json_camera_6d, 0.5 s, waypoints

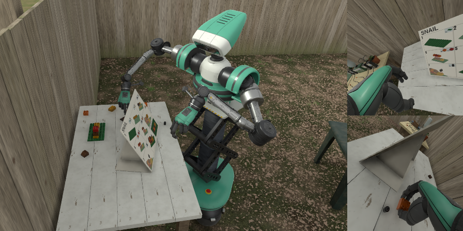R -305 -26 1704, -6 83 55, 2 55 -83, 26, tips 15 25 124, 24 65 126, 6 66 125, -10 42 56, -22 42 51. L 32 81 1213, -5 83 55, 77 -32 55, 53, tips 15 -13 124, 24 -81 126, 6 -81 125, -10 -40 66, -21 -39 60. Base. Camera 1001, 5 -83 -55
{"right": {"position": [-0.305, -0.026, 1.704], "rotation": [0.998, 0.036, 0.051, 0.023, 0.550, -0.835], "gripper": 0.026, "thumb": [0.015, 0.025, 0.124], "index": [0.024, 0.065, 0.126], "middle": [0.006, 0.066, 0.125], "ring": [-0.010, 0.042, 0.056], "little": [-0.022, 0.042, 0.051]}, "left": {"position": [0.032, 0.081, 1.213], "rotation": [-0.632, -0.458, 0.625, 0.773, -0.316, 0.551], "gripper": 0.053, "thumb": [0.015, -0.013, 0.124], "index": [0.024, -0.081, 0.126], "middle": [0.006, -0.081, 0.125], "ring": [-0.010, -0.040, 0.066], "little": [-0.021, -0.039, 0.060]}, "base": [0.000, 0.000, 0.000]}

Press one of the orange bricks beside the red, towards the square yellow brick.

{"right": {"position": [-0.381, -0.008, 1.657], "rotation": [0.856, 0.328, -0.400, -0.514, 0.448, -0.732], "gripper": 0.011, "thumb": [0.018, 0.055, 0.114], "index": [0.022, 0.050, 0.120], "middle": [0.006, 0.052, 0.119], "ring": [-0.010, 0.043, 0.055], "little": [-0.021, 0.042, 0.051]}, "left": {"position": [0.032, 0.080, 1.212], "rotation": [-0.632, -0.458, 0.625, 0.773, -0.316, 0.550], "gripper": 0.053, "thumb": [0.015, -0.014, 0.124], "index": [0.024, -0.081, 0.126], "middle": [0.006, -0.081, 0.125], "ring": [-0.010, -0.040, 0.066], "little": [-0.021, -0.039, 0.060]}, "base": [0.000, 0.000, 0.000]}
